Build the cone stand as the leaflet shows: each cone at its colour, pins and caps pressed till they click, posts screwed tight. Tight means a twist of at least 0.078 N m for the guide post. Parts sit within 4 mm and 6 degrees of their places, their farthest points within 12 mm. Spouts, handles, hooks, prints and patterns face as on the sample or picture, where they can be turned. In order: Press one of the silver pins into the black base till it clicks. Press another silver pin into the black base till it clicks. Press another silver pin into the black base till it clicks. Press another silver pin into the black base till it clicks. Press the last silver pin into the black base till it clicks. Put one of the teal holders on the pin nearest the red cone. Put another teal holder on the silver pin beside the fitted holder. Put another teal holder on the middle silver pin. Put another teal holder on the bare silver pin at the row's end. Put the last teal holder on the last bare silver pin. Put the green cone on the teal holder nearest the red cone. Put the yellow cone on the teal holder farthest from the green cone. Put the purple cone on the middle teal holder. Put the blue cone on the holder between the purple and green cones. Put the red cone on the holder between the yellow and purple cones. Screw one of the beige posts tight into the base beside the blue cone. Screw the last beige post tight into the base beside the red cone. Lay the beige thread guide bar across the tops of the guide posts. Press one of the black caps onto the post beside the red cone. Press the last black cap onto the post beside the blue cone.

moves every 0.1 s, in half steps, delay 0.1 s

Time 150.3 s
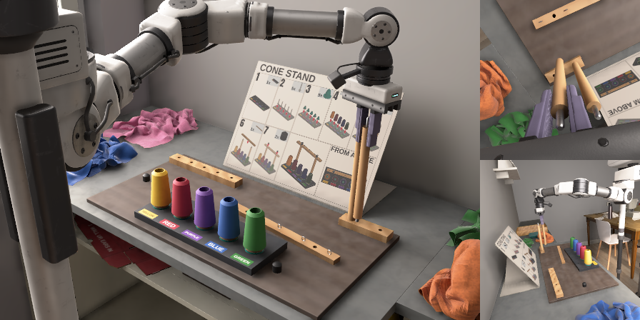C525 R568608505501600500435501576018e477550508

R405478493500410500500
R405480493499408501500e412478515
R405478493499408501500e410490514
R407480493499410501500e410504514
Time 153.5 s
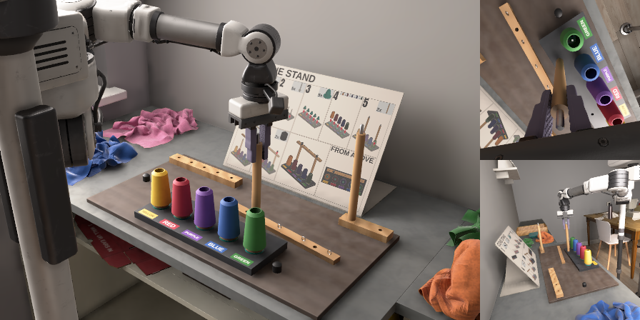C525 R515616501500600501411500455018e426551515

R500512500500622500500
R500512500500622500500
R500512500500622500500e498532506
R500512500500622500500e498534506
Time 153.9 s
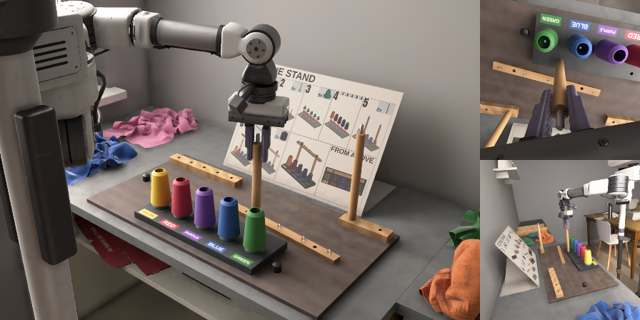C525 R515616501500600501407500538018e426555516

R500512500500622500500
R500512500499622501500
R500512500499622501500
R499512499499622501500
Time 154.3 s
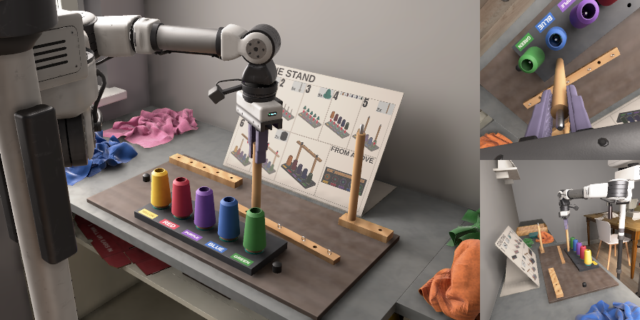C525 R515616501500600501468499595018e426560517

R499512499499622501500
R500512500499622501500
R500512500499622501500e500526503
R499512499499622501500e500530503
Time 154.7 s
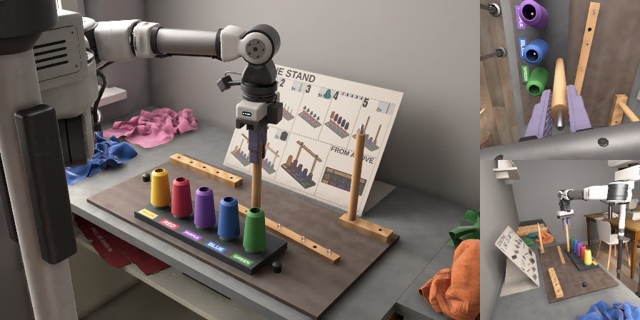C525 R515616501501600501551499586018e426563517

R499512499499622501500
R499512499499622501500
R500512497499622501500
R500512497499622501500
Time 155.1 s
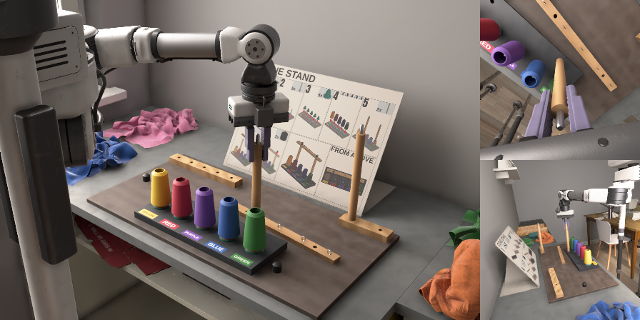C525 R515616501501600501598499518018e426567517

R499512499499624501500
R499512499500624500500
R499512499500622500500
R500512497500622500500e501520501
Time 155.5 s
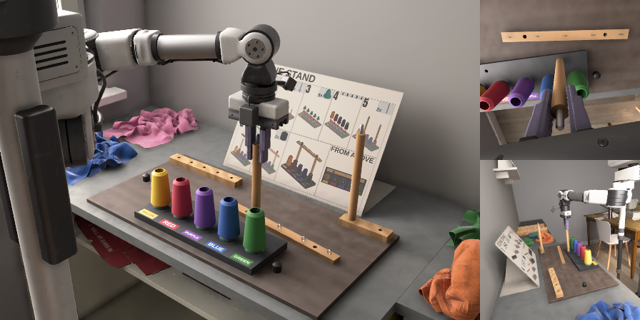C525 R515616501501600501577500436018e426569517

R500512497500622500500e504522501
R499512499500614500500
R499512499500574500500
R499512499500530500500
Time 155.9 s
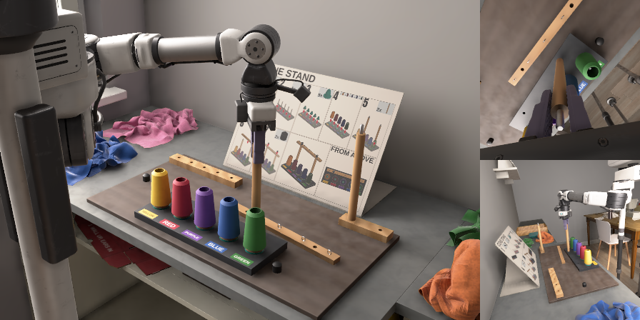C525 R515616501501600500507500400018e426571518

hold
R499512499500502500500
hold
hold
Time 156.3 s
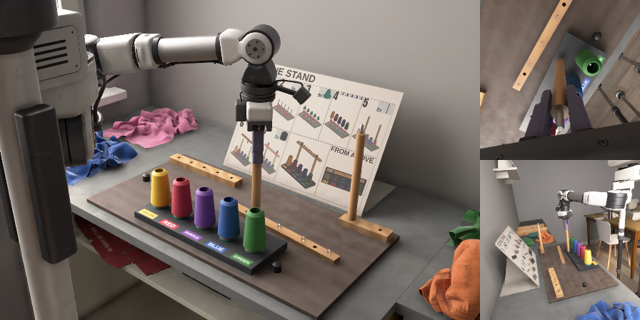C525 R515616501501600501501501400018e426571518

R499512499500500500510
R499512499500500500509
hold
R500508500500500500500
R500498500500492500500
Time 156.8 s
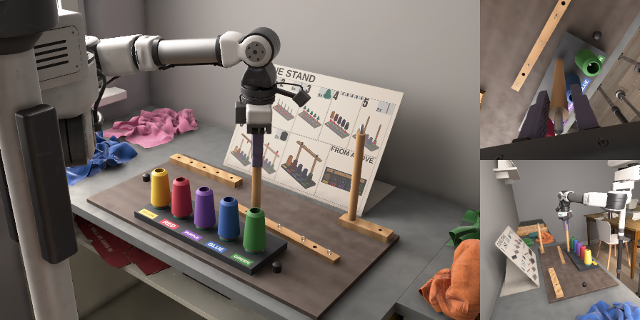C525 R514618501500600500501500400028e426572518

R501498499500450500500
R501498501500404500500
R501500501500380500500
R500498500500376500500
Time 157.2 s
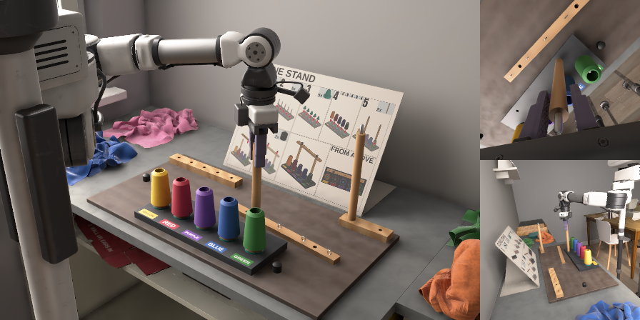C525 R515618501500600500534500406027e426571518

R500498500500374500500e500492500
R500500500500374500500
R500500500500374500500
R500500500500374500500
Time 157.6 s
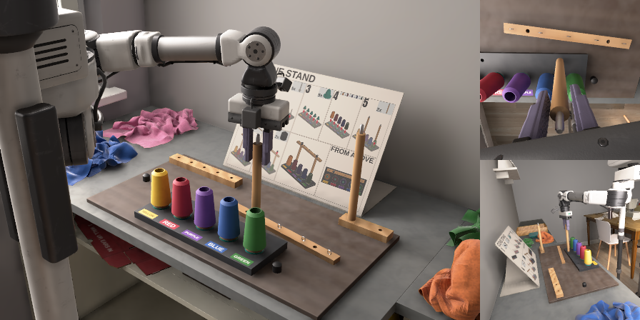C525 R515618501501600500595500468027e426569518

R500498500500374500500
R500500500500374500500
R500498500500374500500
R500498500500374500500e499490499
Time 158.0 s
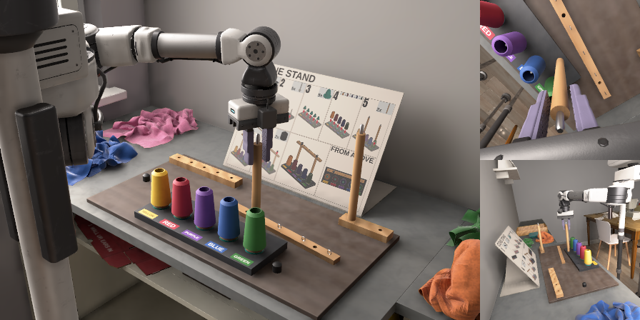C525 R515617501500600501584499554027e426565517

R500498500500376500500
R500500500500376500500
R499500501500374500500
R499500501500374500500
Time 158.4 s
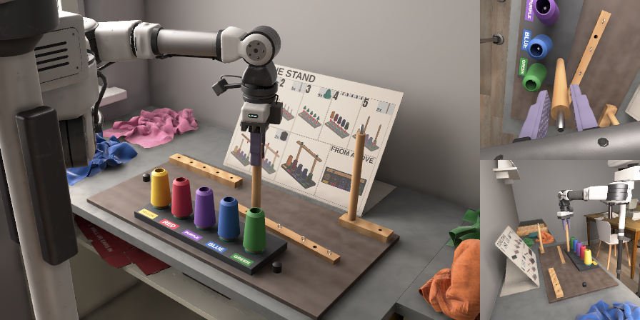C525 R515617501500600501511499599027e426562517

R500498500500374500500
R500498500500374500500e500484497
R500498500500374500500
R500500500500374500500
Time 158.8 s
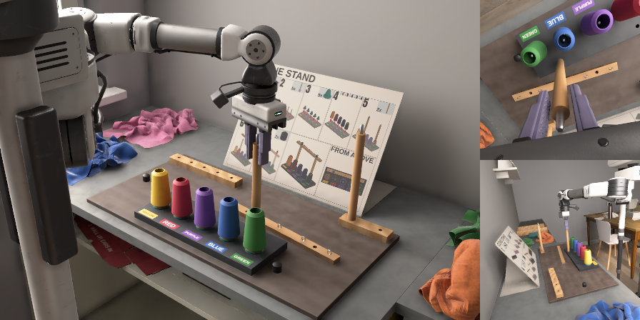C525 R515617501500600500429500570027e425558516

R500500500500374500500
R500500500500374500500
R500498500500374500500e501478496
R500498500500374500500
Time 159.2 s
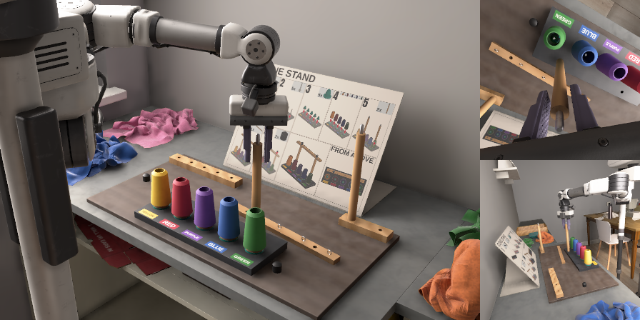C525 R515617501501600500401501488027e425553515

R500500500500376500500
R500500500500384500485
R500498500500424500500
hold
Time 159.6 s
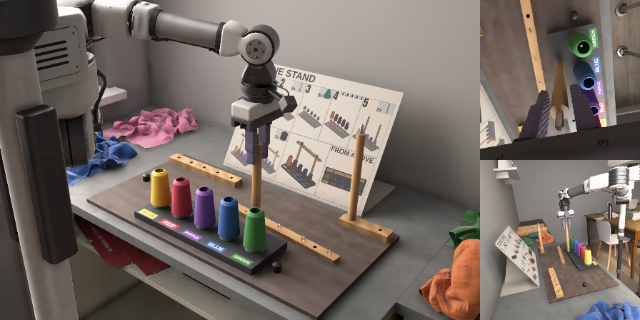C525 R515617501501600501445501416027e425547514

R499500501499494501500
hold
hold
R499500499500510500493
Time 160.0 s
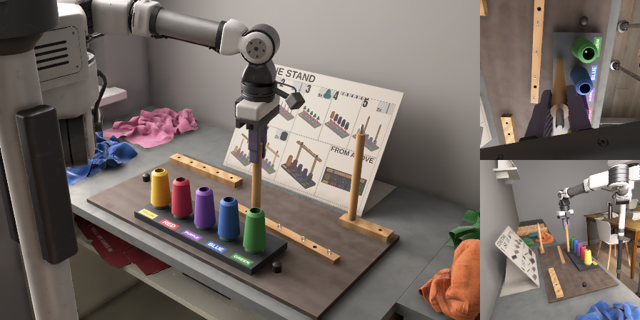C525 R515616501501600500458501409018e426546514

R499504499500550500504
R500506500500596500500
R500510500500620500500e499538510
R500512500500626500500e499542510
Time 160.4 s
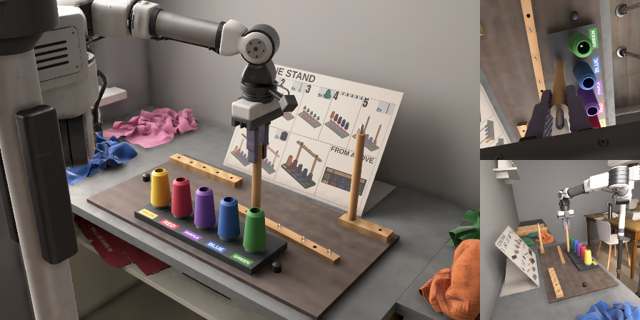C525 R515616501501600500430501428018e425548514

R500512500500628500500
R499512499500628500500
R499512499500626500500
R500512500500626500500
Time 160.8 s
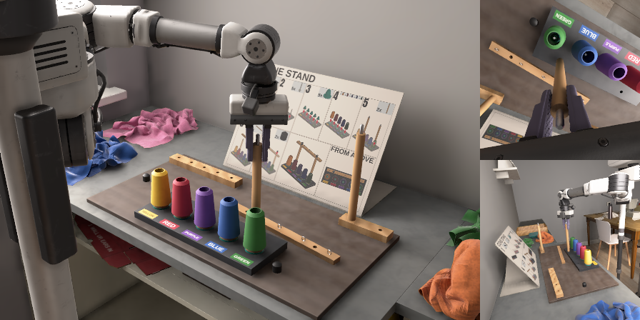C525 R515616501501600501400500510018e425555516

R500512500500628500500
R499512499500628500500
R499512499500628500500e499532504
R499512499500628500500
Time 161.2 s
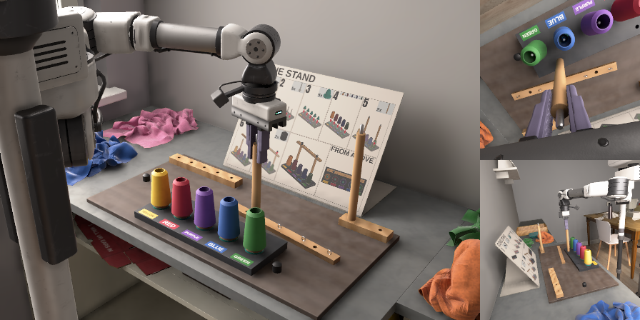C525 R515616501500600501445500584018e425558516

R499512499500628500500
R499512499500626500500
R500514500499626501500
R500514500499628501500
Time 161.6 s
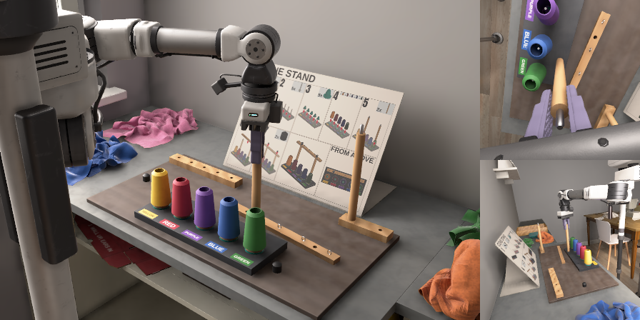C525 R515617501501600501541499591018e426563517

R499514499499628501500
R499514499499628501500e500526503
R499514499499628501500e501524501
R499514499499626501500e501520501
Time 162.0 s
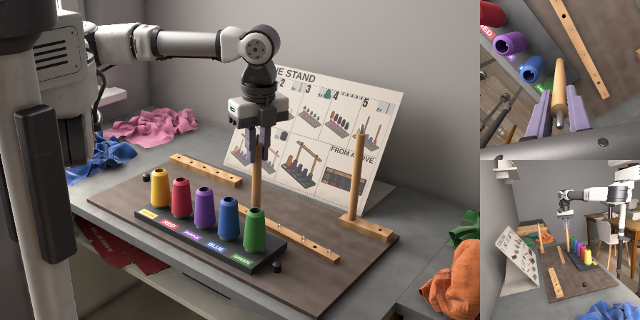C525 R515617501501600501594499535018e426566517

R500514500499626501500e501518501
R500512500499628501500e500520503
R499512499499628501500
R499512499499628501500
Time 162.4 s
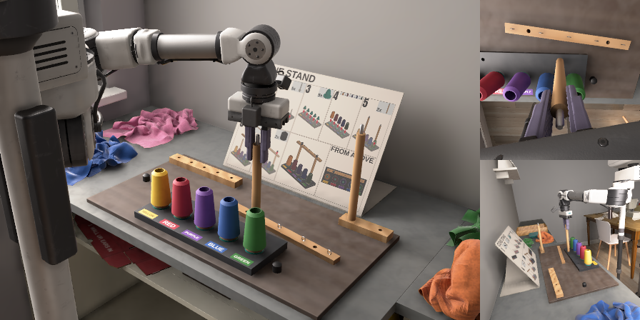C525 R515617501501600501586500449018e426569518

R500514497499628501500
R501514499499618501500
R500512500499578501500
hold
